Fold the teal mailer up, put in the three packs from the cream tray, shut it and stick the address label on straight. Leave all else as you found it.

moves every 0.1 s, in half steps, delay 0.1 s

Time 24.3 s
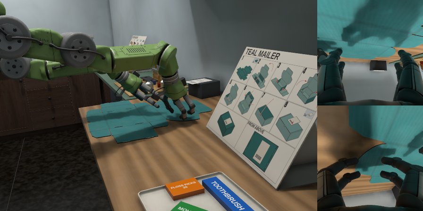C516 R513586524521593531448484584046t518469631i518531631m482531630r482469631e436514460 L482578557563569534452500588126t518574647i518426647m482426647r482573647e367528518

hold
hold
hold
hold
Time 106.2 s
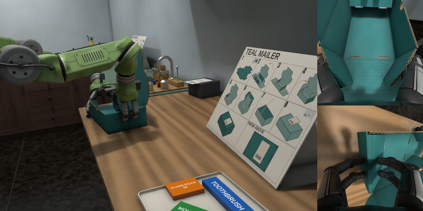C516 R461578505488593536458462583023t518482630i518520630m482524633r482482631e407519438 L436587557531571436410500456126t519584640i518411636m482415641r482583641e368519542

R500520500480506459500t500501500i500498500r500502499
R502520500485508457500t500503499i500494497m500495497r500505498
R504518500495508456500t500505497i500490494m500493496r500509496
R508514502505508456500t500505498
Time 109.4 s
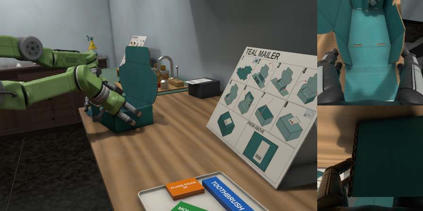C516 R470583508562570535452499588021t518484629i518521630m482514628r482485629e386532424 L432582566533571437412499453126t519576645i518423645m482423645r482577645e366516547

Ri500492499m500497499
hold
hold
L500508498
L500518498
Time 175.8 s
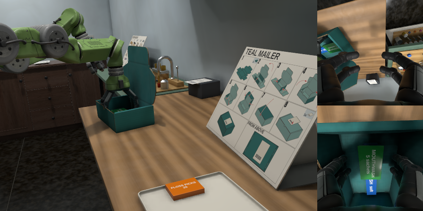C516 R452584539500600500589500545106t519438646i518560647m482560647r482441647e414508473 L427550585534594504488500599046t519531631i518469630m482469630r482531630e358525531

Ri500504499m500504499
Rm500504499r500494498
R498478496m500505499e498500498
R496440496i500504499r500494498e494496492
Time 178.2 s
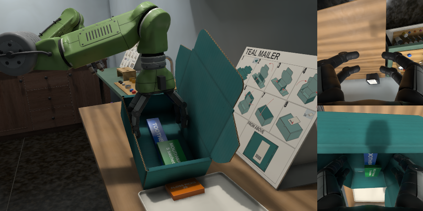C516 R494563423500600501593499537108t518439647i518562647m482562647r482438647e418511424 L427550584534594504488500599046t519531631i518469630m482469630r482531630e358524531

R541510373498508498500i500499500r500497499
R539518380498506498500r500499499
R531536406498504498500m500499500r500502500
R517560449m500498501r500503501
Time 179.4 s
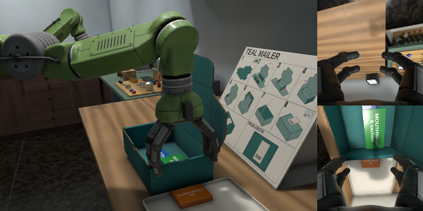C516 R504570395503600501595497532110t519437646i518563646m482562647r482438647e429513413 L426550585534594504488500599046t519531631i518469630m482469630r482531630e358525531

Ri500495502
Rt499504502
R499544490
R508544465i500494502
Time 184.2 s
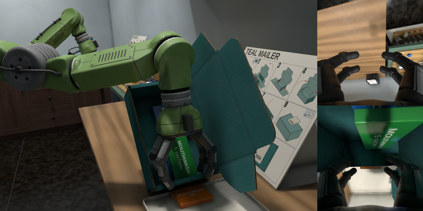C516 R505579394506599486593499536072t518456646i518544646m482544646r482456647e425519417 L427550584534594505488500599046t519531631i518469630m482469630r482531630e358524531

R493492514477500491500
R491494517475502491500
R491494517475502489500
R491494517473500490500
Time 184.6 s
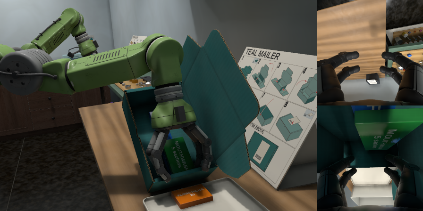C516 R504576398514594468594498535072t518456646i518544646m482544646r482456647e418523422 L427550584534594505488500599046t519531631i518469630m482469630r482531630e358524531

R491496517473500492500
R493498516475500491500
R493500516475500491500
R491500515475500491500
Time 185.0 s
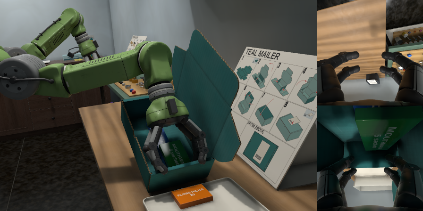C516 R502575401520584450593499536072t518456646i518544646m482544646r482456647e413526426 L427550584534594504488500599046t519531631i518469630m482469630r482531630e358524531

R491502515475500491500
R493504514475502491500i500500501
R493504512477502491500
R493506512477500491500
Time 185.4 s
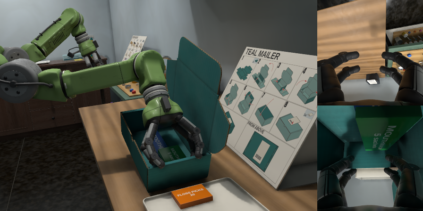C516 R501575404524574437594499535072t518456646i518544647m482544646r482456647e410528429 L427550585534594504488500599046t519531631i518469630m482469630r482531630e358524531

R493508512480500493500
R493506510480500493500
R495504510482500493500
R495504510484500493500i500500499
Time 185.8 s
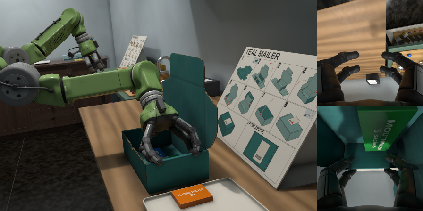C516 R500575406528561426594499535072t518456646i518544647m482544647r482456647e409530431 L427550584534594505488500599046t519531631i518469630m482469630r482531630e358524531

R495504510486500495500
R494504508488500495500
R494506506488500497500t500500501
R496506506490500497500
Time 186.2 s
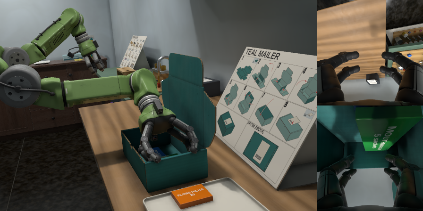C516 R500575409531551420594499535072t519456646i518544646m482544647r482456647e408532433 L427550584534594504488500599046t519531631i518469630m482469630r482531630e358524531

hold
R496504500r500500499
R496504500500500500500
R498504500
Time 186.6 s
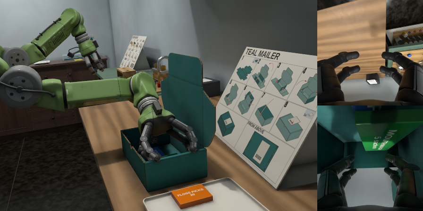C516 R499575409531548418594499535072t519456647i518544646m482544647r482456646e409532433 L427550584534594504488500599046t519531631i518469630m482469630r482531630e358525531

hold
hold
R498498498510500503500
R498492494518500507500
R500488494523502509500t499500499
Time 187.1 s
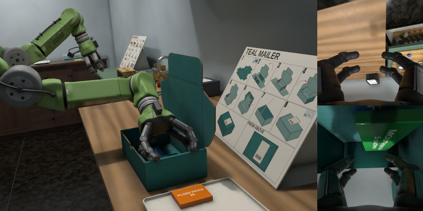C516 R499575409531553421594499535072t519456647i518544646m482544647r482456646e408531432 L427550584534594504488500599046t519531631i518469630m482469630r482531630e358525531

R500486494525502509500t500500499r500500501
R502488492533502512500
R501494488545500517500
R503494486553500519500
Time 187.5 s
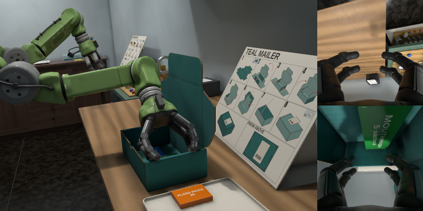C516 R500573408524571434594499534072t518456646i518544646m482544647r482456647e410528430 L427550585534594504488500599046t519531631i518469630m482469630r482531630e358524531

R503496488555500519500
R503502488555500521500
R501510490555500521500
R502514492557500521500
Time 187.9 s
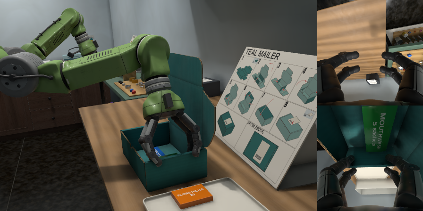C516 R500574406512594469594499534072t519456646i518544646m482544647r482456647e417521424 L427550584534594504488500599046t519531631i518469630m482469630r482531630e358524531

R502516494553500519500
R496510502535500512500
R491504515514502505500
R484500527502506500500
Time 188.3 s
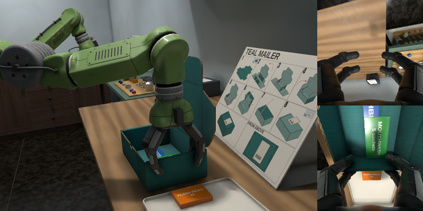C516 R500577407501600500594499534072t519456646i518544646m482544647r482456647e423517419 L427550584534594505488500599046t519531631i518469630m482469630r482531630e358524531

R478498537500508500500
R473498550500510500500
R469498560500512500500
R468498572500512500500
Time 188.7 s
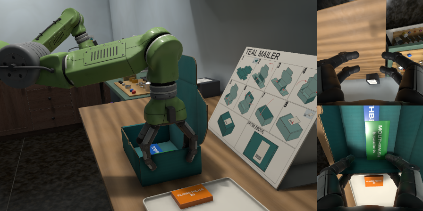C516 R495577416501600500596499527072t519456646i518544646m482544647r482456647e416518423 L427550584534594505488500599046t519531631i518469630m482469630r482531630e358524531

R467500584500512500500
R467500592502510500500
R470500596502508502500
R474498600502506502500e491500523
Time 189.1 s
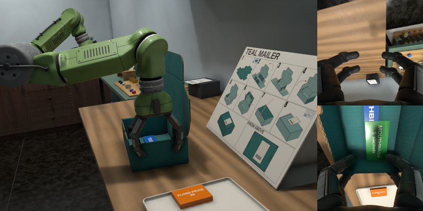C516 R488577435501600500598499519072t519456646i518544646m482544647r482456647e410517428 L427550584534594505488500599046t519531631i518469630m482469630r482531630e358524531

R478498599e497500524
R482500599e504496526
R484500601500498500500e508494530
R484498601500496500500e512496531
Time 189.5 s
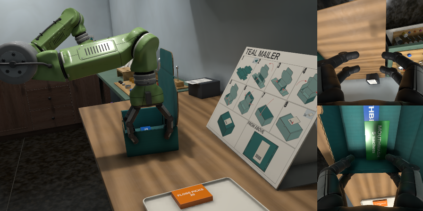C516 R484577457501600500598499517072t519456646i518544646m482544647r482456647e411517434 L427550584534594505488500599046t519531631i518469630m482469630r482531630e358524531

R484498601502492500500
R486498597502490500500
R487498593502488500500
R489498587502486500500m500499500
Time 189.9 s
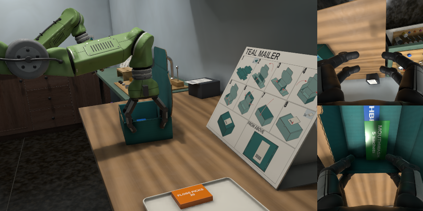C516 R481577480501600499597499523072t519456646i518544646m482544647r482456647e414515442 L427550584534594505487500599046t519531631i518469630m482469630r482531630e358525531

R491498579502486500500
R490498569502488500500
R489498559502488500500
R491498547502488500500
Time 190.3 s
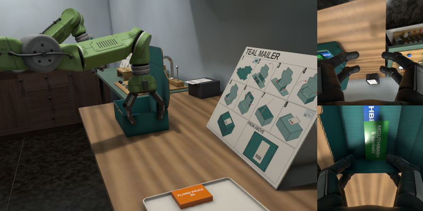C516 R479577497501600500595499533072t519456646i518544646m482544647r482456647e418513450 L427550585534594505487500599046t519531631i518469630m482469630r482531630e358525531

R494498534502492500500
R497498518502496500500
R498498504
R500490496
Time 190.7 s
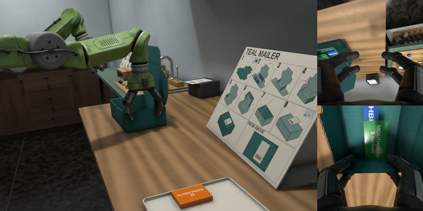C516 R478577503500600500593499537072t519456646i518544646m482543647r482456647e419513452 L427550585534594504488500599046t519531631i518469630m482469630r482531630e358525531

R500480492m500501500
R496460500
R491442513
R479446545
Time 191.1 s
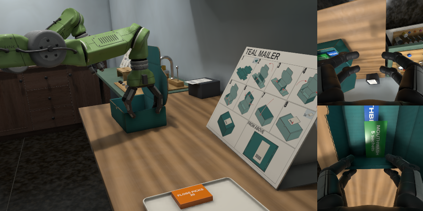C516 R478571503501600501593499537072t519456646i518544646m482544647r482456647e419509453 L427550585534594504488500599046t519531631i518469630m482469630r482531630e358525531

R464462576498500500500
R461480592
R462494596e505488560 Le502498502
R462504598
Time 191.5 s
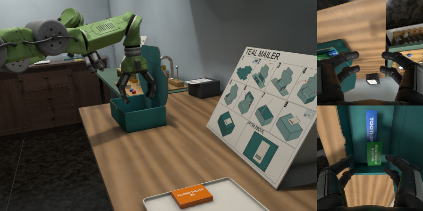C516 R471564520501600499593499537072t519456646i518544646m482544647r482456647e419504464 L427550585534594505487500599046t519531631i518469630m482469630r482531630e358524531

R465510592
R477506557
R491502519
hold
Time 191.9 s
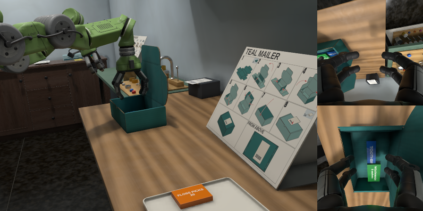C516 R465566537501600499593500537072t519456646i518544646m482544647r482456647e420501473 L427551585534594504488500599046t519531631i518469630m482469630r482531630e358524531

hold
hold
hold
R500500498
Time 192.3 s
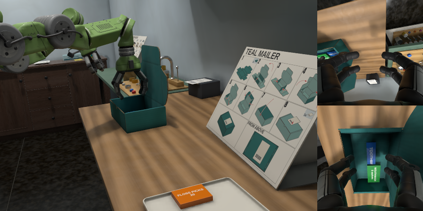C516 R465566536501600500593499537072t519456646i518544646m482544647r482456647e420502473 L427550584534594504488500599046t519531631i518469630m482469630r482531630e358524531

hold
R500500496
hold
R500498496
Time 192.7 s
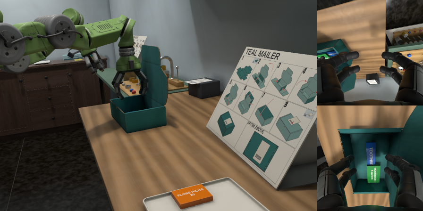C516 R465566537501600500593499537072t519456646i518544646m482544647r482456647e420502473 L427550585534594504488500599046t519531631i518469630m482469630r482531630e358524531

hold
R500510498t500505500i500495500m500495500r500505499 Le500490498
R500534500t500511500i500489500m500489500r500510499
R500552500t500512500i500488500m500488500r500512500
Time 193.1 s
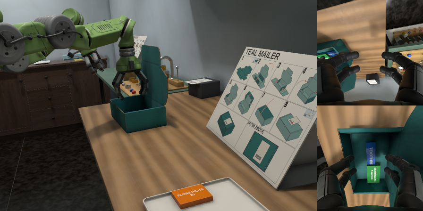C516 R465568537501600500593499537068t519458646i518542646m482542647r482458646e420502473 L427550585534594504488500599046t519531631i518469630m482469630r482531630e357523531

R500558502t500512500i500488500m500488500r500512500
R502554502502502498500t500511500i500488500m500488500r500512500
R500552500i500492500m500492500r500508500
R500544500t500506499i500490498m500490498r500510498
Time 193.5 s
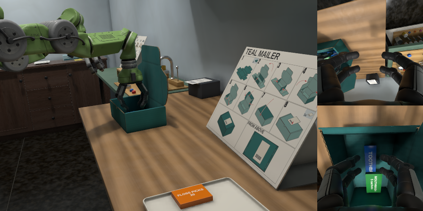C516 R466581537501600500593499537038t519473646i518527646m482528647r482472646e421507475 L427550585534594504488500599046t519531631i518469630m482469630r482531630e357523530

R500530498t500501500i500499500m500499500r500501500
R498518496t500501500i500498500m500498500r500502500
R498512496t500505499i500494499m500493499r500507499
Rt500506499i500491498m500490498r500509498
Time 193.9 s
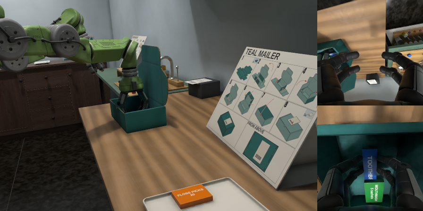C516 R466586538501600500593499537033t519476646i518524646m482525646r482475646e422509475 L427550585534594504488500599046t519531631i518469630m482469630r482531630e357523530

Rt500507498i500489497m500489497r500510497
Rt500508498i500489497m500489497r500511497
Rt500509497i500488496m500488496r500513496
Rt500510497i500487496m500486496r500514496
Rt500510497i500485495m500485495r500515495
R498498498t500511497i500484495m500484495r500516495
R496498502t500512496i500483494m500482494r500517494
